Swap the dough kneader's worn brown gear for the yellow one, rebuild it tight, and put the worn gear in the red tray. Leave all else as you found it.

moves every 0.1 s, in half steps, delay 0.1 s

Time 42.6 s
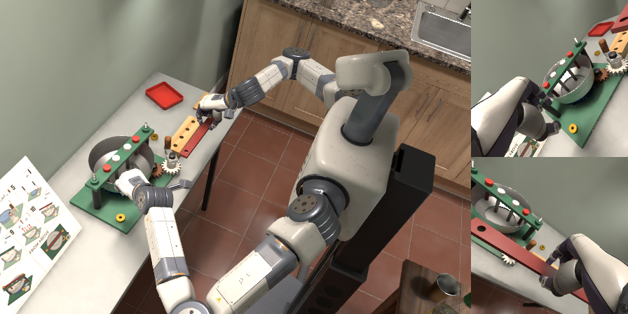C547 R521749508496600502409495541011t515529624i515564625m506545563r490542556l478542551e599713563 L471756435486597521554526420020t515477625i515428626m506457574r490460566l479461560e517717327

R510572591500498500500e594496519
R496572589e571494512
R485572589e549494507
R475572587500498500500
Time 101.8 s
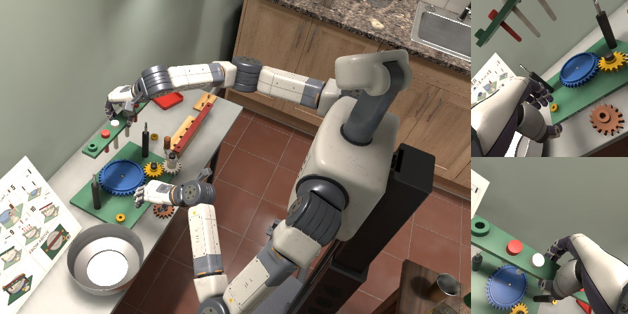C547 R454729480498600501410497544035t513522624i524572625m506573625r490543556l478542551e543700518 L484775435474596506589527464039t515480625i521426626m504426625r488425622l472426610e542757342

L509504385509466521500t501495499i500504499
L507506388508468518500t501484497i500511499m500505499l500501500
Rt506542483m499477491 L505504403507472516500t500496500i500502500m500501500
L504502422505476513500t499504501i500497501
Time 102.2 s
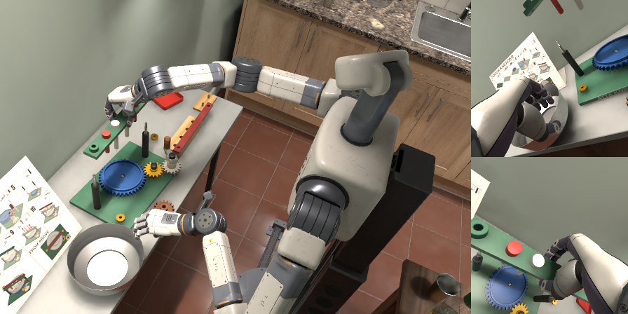C547 R454729480498600501410497544035t512522624i524572625m506573625r490543556l478542551e543700518 L485776411460591504590541487023t516470623i521433624m504430625r488428622l472426609e555751326

L502502453i500495501
Rt507543483 L501502481500494504500e506492490
hold
hold
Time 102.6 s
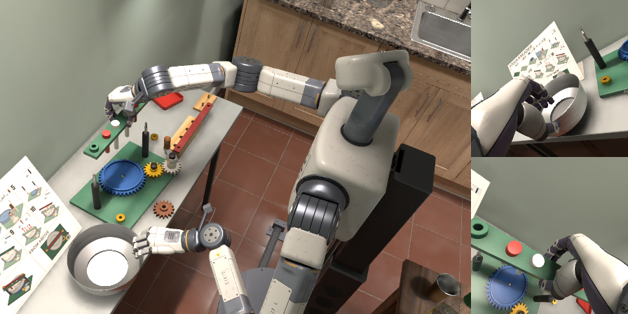C547 R454729480498600501410497544035t513521624i524571625m507572625r490543556l478542551e543700518 L485776403454589503589546496033t514477624i521429626m504429625r488428622l472427609e559749322

hold
hold
Rt507543482i497477492 L498526499t501496500i500502500m500501500r500504500l500504500
L494550500t502482496i500509498m500505499
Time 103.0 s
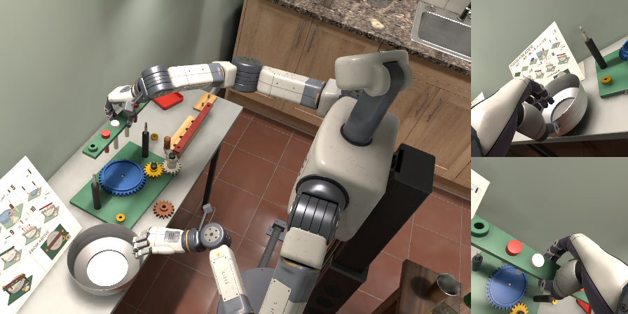C547 R454729480498600502410497544035t514521624i524571625m507572625r490543556l478542551e543700518 L484778403454589502589546496032t515477624i521429626m504429625r488429622l472427609e559749322

L492564499t501493499i500504500m500502500
L490556498t502482494i500510497m500506498
L493544497t499508502i500498501m500501501e502504505
L494530498e498502504
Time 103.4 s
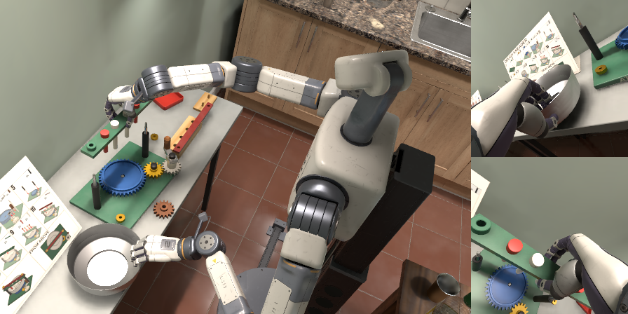C547 R454729480498600502410497544035t515521625i524571625m507572625r490543556l478542551e543700518 L482789403454589502589546496010t516462621i521438624m504434624r488432622l472430609e561752324

L496514498m500498501
hold
hold
Lt500495500i500505500m500505500r500505500l500505500
hold
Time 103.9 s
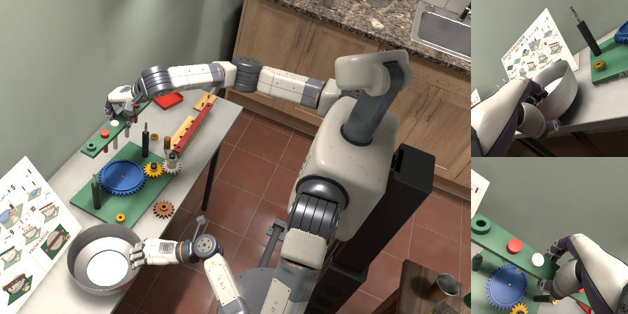C547 R454729480498600502410497544035t515521625i524571625m507572625r490543556l478542551e543700518 L482791402454589502589546496025t515473624i521433625m504433625r488432622l472431609e561752324

Lt500495500i500506500m500505500r500505500l500506500
Lt500496500i500506500m500505500r500505500l501506500
Lt500496500i500506500m500505500r500505500l501506500
Lt500496500i500506500m500505500r500505500l500502500
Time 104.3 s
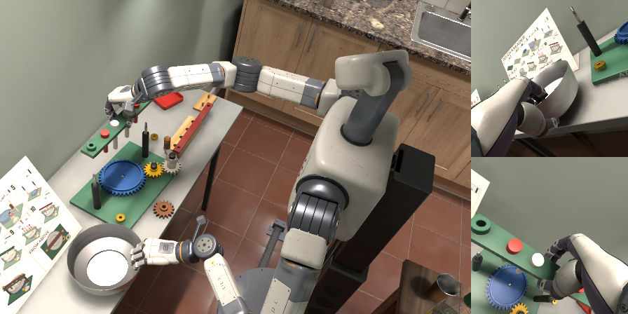C547 R454729480498600502410497544035t515521625i524571625m507572625r490543556l478542551e543700518 L482791402454589502589546496012t515467624i521441626m504440625r488439622l472438610e561752324

Lt500496500i500501500m500505500r500505500l500499500
Lt500496500m500505500r500505500
Lt500495500m500505500r500505500
Lt500495500m500505500r500504500
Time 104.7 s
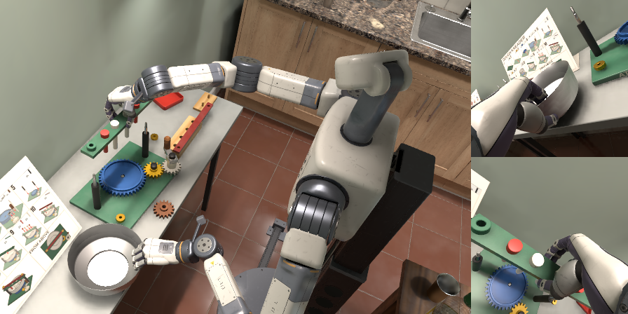C547 R454729480498600502410497544035t515521625i524571625m507572625r490543556l478542551e543700518 L482791402454589502589546496003t515462624i521442626m504445626r488445622l473438610e561752324

Lt500497500m500500499r500501500
Lt502483493i500511496m500506496r500504498l500502499
Lt504467482i499520491m500511493r501506497l500503499
Lt507457471i498526487m501515492r501508496
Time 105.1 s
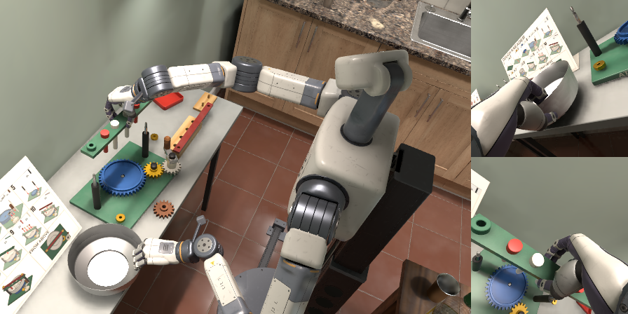C547 R454729480498600502410497544035t515521625i524571625m507572625r490543556l478542551e543700518 L482791402454589502589546496000t516459624i521444625m503447625r487447622l473439609e561752324

Lt506459472
Lt506459473i498526487l500502500
Lt505460474
hold
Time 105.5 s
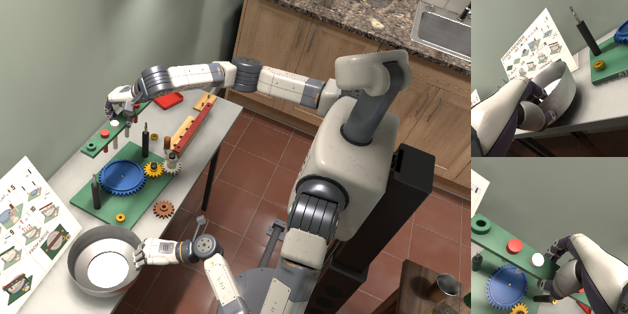C547 R454729480498600502410497544035t515521625i524571625m507572625r490543556l478542551e543700518 L482791403455589502589545496000t516457623i521444625m501448625r487448621l473441609e561752324

Lm504514492l500502500
hold
hold
L502482501
L504464502500500500500
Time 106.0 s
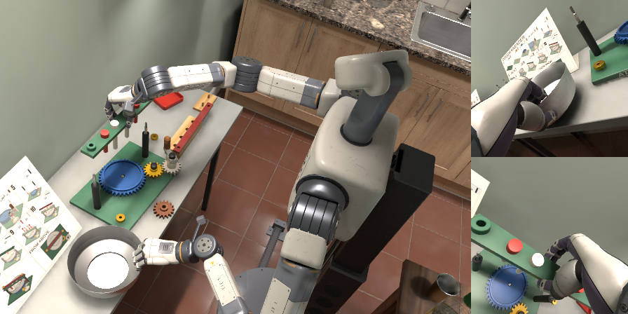C547 R454729480498600502410497544035t515521625i524571625m507572625r490543556l478542551e543700518 L482791402455589502589545496000t516457623i520444626m502448625r487449621l472442609e561751324

Rt506544481m499479491 L508444508500506500500i499527486r501505498l500502500
L515434517499516502500
L530438536499526502500t503460474r501503499
L542450556499532502500l500502500e480484492
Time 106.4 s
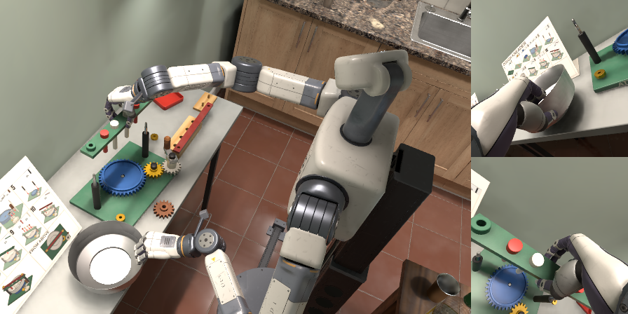C547 R454729480498600502410497544035t516521625i524571625m507572625r490543556l478542551e543700518 L484781405456589506589545489000t517458623i520444625m502449625r487450621l473444609e558747321

L549464574499536502500e479496504
L551472581501538503500e479504513
L549478587501540503500t502460474l501502499
L541480590501540503500
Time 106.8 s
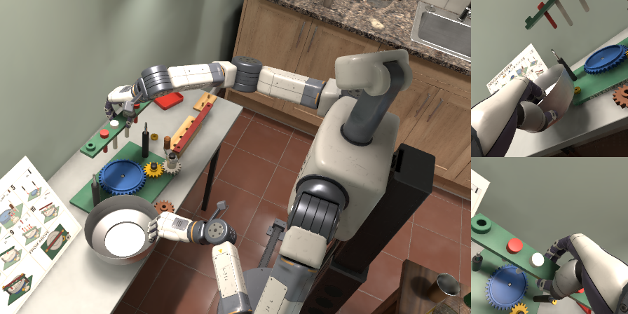C547 R454729480498600502410497544035t516521625i524571625m507572625r490543556l478542551e543700518 L494774421459590517583544467000t517458623i520444625m503449625r488450621l472445609e553748324

L524486594501540503500
L505492597501540503500
L480496596501540503500
L456498590502540501500e416488546
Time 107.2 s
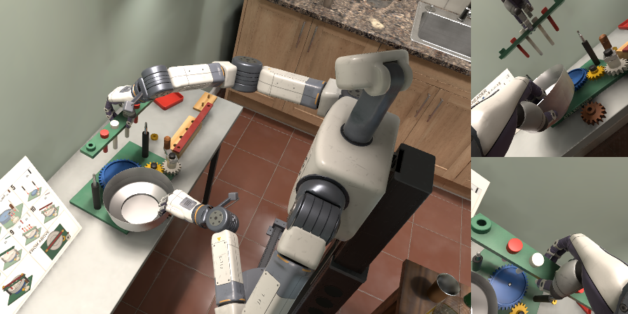C547 R454729480498600502410497544035t516521625i524571625m507572625r490543556l478542551e543700518 L498772440465590527571545445000t517458623i520444625m503449625r488450621l473446609e543752333

L434498577502540501500e408466535
L420498562501540503500t501460474l500501500e408450529
L414496547501538503500e411436522
L414496531504534502500
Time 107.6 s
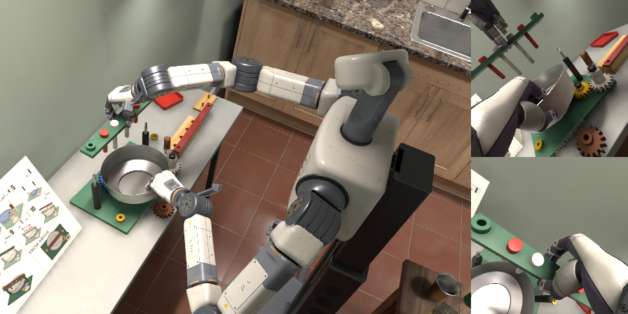C547 R454729480498600502410497544035t516521625i524571625m507572625r490543556l478542551e543700517 L483773457475590536550544426000t517458623i520444625m503449625r488450621l473445609e524743340

L429496520504520502500
L449498514
L472504510
L484508507t500460474l500502500
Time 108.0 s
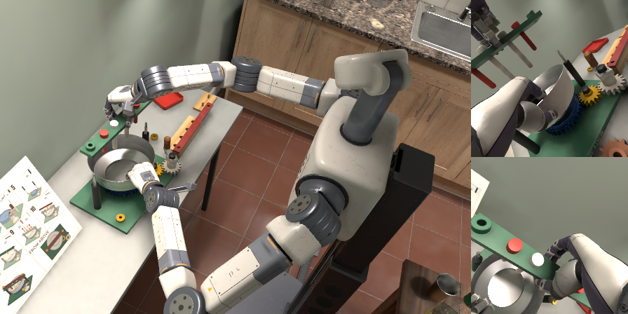C547 R454729480498600502410497544035t516521625i524571625m507572625r490543556l478542551e543700517 L472773461479590539544544422000t517458623i520444625m503449625r488450621l473445609e516736344

L493506501
hold
L501498498503500503500t499460474l501503499
hold
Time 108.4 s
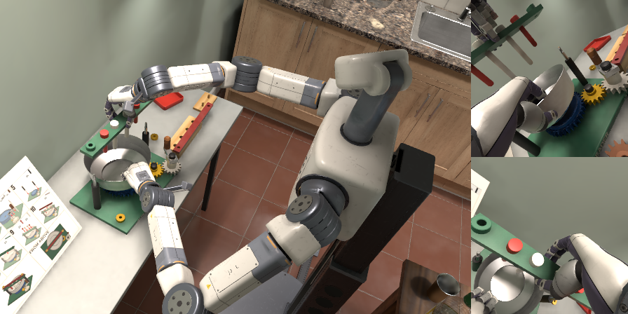C547 R454729480498600502410497544035t516521625i524571625m507571625r490543556l478542551e543700518 L470775461479590539544544422000t517458623i520444625m503449625r488450621l472446609e516736345

hold
L502498501
L505500504503500503500
L506502507
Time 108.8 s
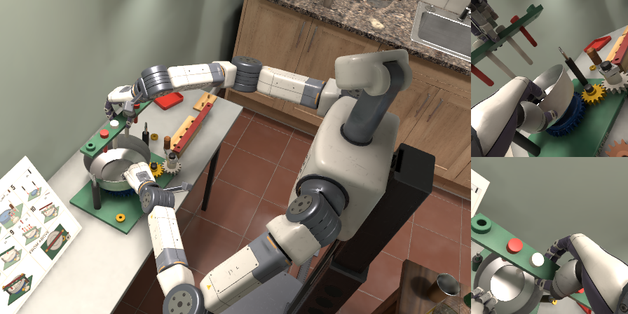C547 R454729480498600502410497544035t516521625i524571625m507571625r490543556l478542551e543700518 L471775462478589540543545422000t516458623i520444625m503449625r488450621l472446609e516737345

L508502508
L508502508503500503500
L508502508
L508504508
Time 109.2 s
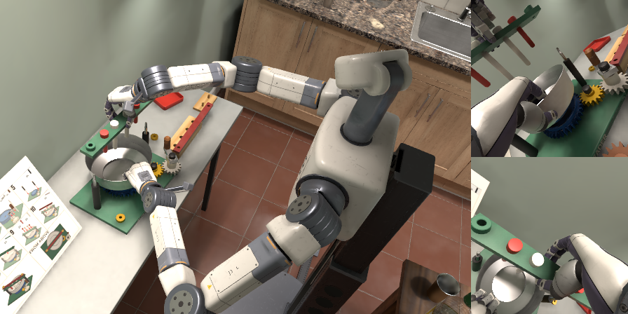C547 R454729480498600502410497544035t516521625i524571625m507571625r490543556l478542551e543700518 L472776463477589540543546422000t516458623i520444625m503449625r488450621l472447609e517739346

L506508502t498461474i499528485r500502500
L503510499501500503500
L501508498
L500508500
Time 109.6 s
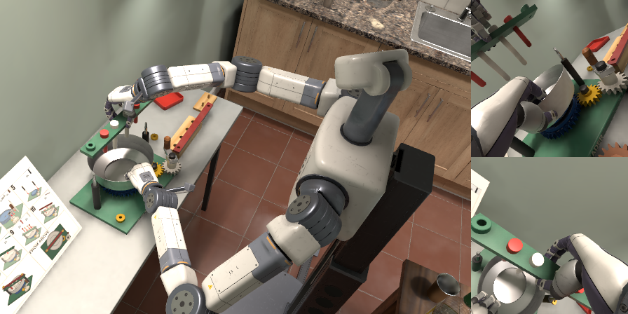C547 R454729480498600502410497544035t516521625i524571625m507571625r490543556l478542551e543700518 L472778464477589540543546422000t516458623i520444625m503449625r488450621l473446609e518740347

L503508499r500503499l500503499
L503508499
L503508499
L501508498
